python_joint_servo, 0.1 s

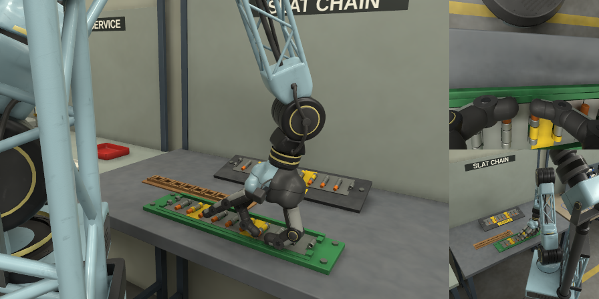R joints 65 26 -7 130 24 33 -140, 246 -412 24, 13 16 -98, 68 71 20, 12, tips 0 -19 158, 30 124 157, 0 17 160, -30 125 157. Torso joints 504. Camera -375 -205 394, 95 -19 -26, -19 -98 2
arm.servo_j([1.138, 0.446, -0.129, 2.275, 0.420, 0.583, -2.438])
arm.gripper.move(0.012)
arm.move_thumb(0.000, -0.019, 0.158)
arm.move_index(0.030, 0.124, 0.157)
arm.move_middle(0.000, 0.017, 0.160)
arm.move_ring(-0.030, 0.125, 0.157)
torso.move(0.504)

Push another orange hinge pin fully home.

arm.servo_j([1.137, 0.448, -0.128, 2.272, 0.421, 0.583, -2.437])
arm.move_thumb(0.000, -0.018, 0.158)
arm.move_index(0.030, 0.124, 0.158)
arm.move_middle(0.000, 0.016, 0.160)
